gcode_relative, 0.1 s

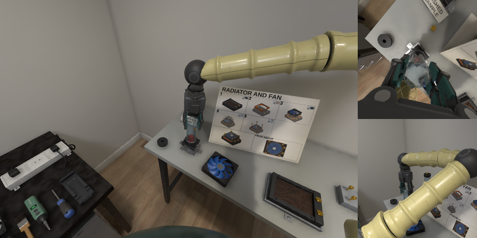R 613 -35 168, 0 0 -100, 2 -100 0, 48. Base. Camera 135 3 588, 77 4 -64, 5 -100 0

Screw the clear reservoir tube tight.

G91 G1 X0.0 Y0.0 Z0.0 A-0.3 B0.2 C-11.5 S38.4
